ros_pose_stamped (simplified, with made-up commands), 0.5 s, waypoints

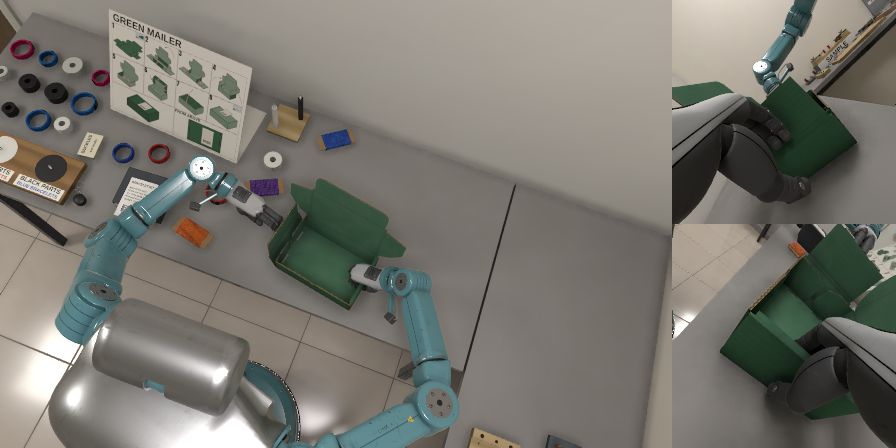R 518 -118 19, 0 0 -100, -4 100 0, 3, tips 15 37 123, 22 55 124, 4 56 122. L 489 169 82, 6 -51 -86, -11 85 -51, 50, tips 15 -14 124, 21 -79 125, 4 -79 125. Base. Camera 146 -209 1381, 32 17 -93, 58 -81 5
right_pose: {position: {x: 0.5183, y: -0.1176, z: 0.0193}, orientation: {x: 0.021, y: -1.000, z: -0.002, w: 0.001}}
right_gripper: {position: 0.0031}
right_thumb: {thumb_x: 0.0148, thumb_y: 0.0373, thumb_z: 0.1229}
right_index: {index_x: 0.0217, index_y: 0.0547, index_z: 0.1240}
right_middle: {middle_x: 0.0041, middle_y: 0.0561, middle_z: 0.1217}
left_pose: {position: {x: 0.4893, y: 0.1689, z: 0.0821}, orientation: {x: -0.059, y: 0.962, z: -0.265, w: 0.015}}
left_gripper: {position: 0.0502}
left_thumb: {thumb_x: 0.0147, thumb_y: -0.0140, thumb_z: 0.1243}
left_index: {index_x: 0.0213, index_y: -0.0793, index_z: 0.1253}
left_middle: {middle_x: 0.0037, middle_y: -0.0792, middle_z: 0.1252}
base: {forward: 0.0000, left: 0.0000, turn_left: 0.000}

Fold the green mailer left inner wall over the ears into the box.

right_pose: {position: {x: 0.5181, y: -0.1180, z: 0.0153}, orientation: {x: 0.021, y: -1.000, z: -0.001, w: 0.001}}
right_gripper: {position: 0.0000}
right_thumb: {thumb_x: 0.0203, thumb_y: 0.0678, thumb_z: 0.1083}
right_index: {index_x: 0.0194, index_y: 0.0342, index_z: 0.1137}
right_middle: {middle_x: 0.0050, middle_y: 0.0426, middle_z: 0.1132}
left_pose: {position: {x: 0.4958, y: 0.1119, z: 0.0912}, orientation: {x: -0.065, y: 0.936, z: -0.344, w: 0.025}}
left_gripper: {position: 0.0504}
left_thumb: {thumb_x: 0.0148, thumb_y: -0.0147, thumb_z: 0.1239}
left_index: {index_x: 0.0214, index_y: -0.0793, index_z: 0.1252}
left_middle: {middle_x: 0.0047, middle_y: -0.0793, middle_z: 0.1252}
